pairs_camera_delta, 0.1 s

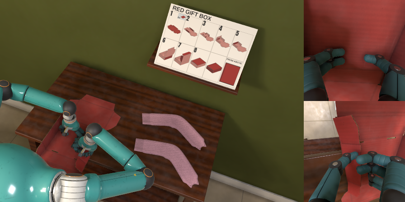R -339 261 1605, -37 55 75, -87 -48 -7, 0, tips 0 1 145, 12 11 108, -12 12 108. L -420 188 1713, -11 65 75, -94 -30 12, 41, tips 0 30 129, 12 -28 131, -12 -28 131. Base. Camera 1455, 13 -66 -74

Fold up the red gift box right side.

R: position x=+1 y=+0 z=+0 rotation rx=-0.2 ry=-0.1 rz=+0.1 thumb thumb_x=+0 thumb_y=-3 thumb_z=+2 index index_x=+0 index_y=+1 index_z=+0 middle middle_x=+0 middle_y=+1 middle_z=+0 | L: position x=-3 y=+5 z=+6 rotation rx=-0.1 ry=-0.3 rz=+0.1 grip=+2 thumb thumb_x=+0 thumb_y=+1 thumb_z=+1 index index_x=+0 index_y=-2 index_z=+2 middle middle_x=+0 middle_y=+0 middle_z=+0 | base forward=+0 left=+0 turn_left=+0.0
